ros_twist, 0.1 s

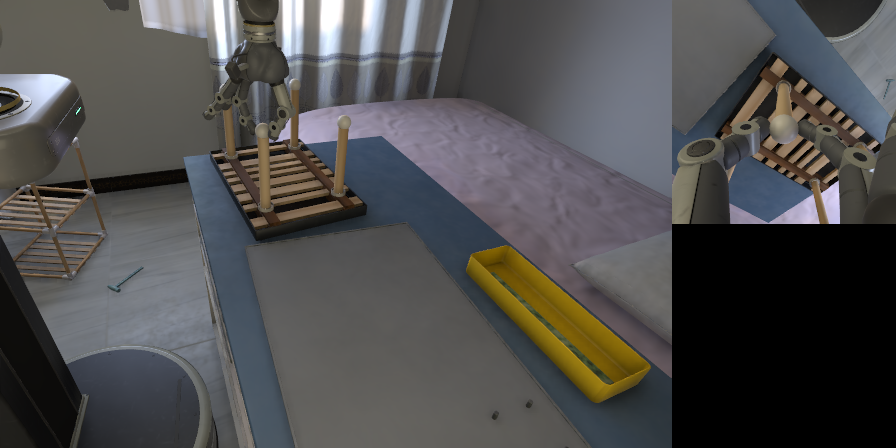R 487 161 1025, 0 0 -100, -75 67 0, 29, tips 0 -28 176, 30 121 161, 0 25 179, -30 125 157. Base. Camera 406 -676 1366, 25 78 -57, 96 -25 7

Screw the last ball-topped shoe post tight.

twist: {linear: {x: 0.000, y: 0.000, z: 0.000}, angular: {x: 0.00, y: -0.01, z: -2.11}}
gripper: {position: 0.012}
thumb: {thumb_x: 0.000, thumb_y: 0.044, thumb_z: -0.022}
index: {index_x: 0.000, index_y: -0.040, index_z: 0.040}
middle: {middle_x: 0.000, middle_y: -0.067, middle_z: -0.032}
ring: {ring_x: 0.000, ring_y: -0.020, ring_z: 0.020}
cmd_vel: {linear: {x: 0.000, y: 0.000}, angular: {z: 0.00}}
